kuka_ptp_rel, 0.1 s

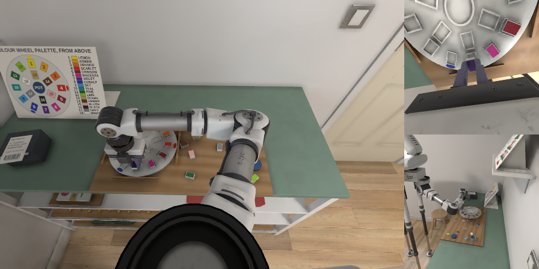R joints 35 75 -95 122 74 -94 95, 600 189 61, 1 1 -100, -14 -99 -1, 18. Torso joints 685. Base. Head -7 53. Camera 244 -9 668, 60 -7 -80, -12 -99 0

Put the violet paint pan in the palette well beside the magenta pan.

PTP_REL {A1 0.07, A2 -0.35, A3 -0.56, A4 -0.33, A5 -0.60, A6 0.37, A7 -0.27}
GRIP(0.0)
